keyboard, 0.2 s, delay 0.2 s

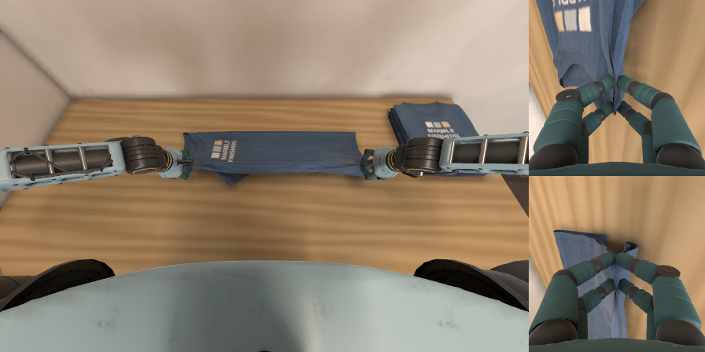R 340 548 329, 0 90 43, 0 43 -90, 0, tips 18 -10 128, 19 6 128, -19 8 128, -19 -8 129. L -263 548 327, 0 90 43, 0 43 -90, 0, tips 19 7 131, 19 -9 132, -19 -10 132, -19 7 132. Base. Head 0 62. Camera 634, 0 88 47, 100 0 0

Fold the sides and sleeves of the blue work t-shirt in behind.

-
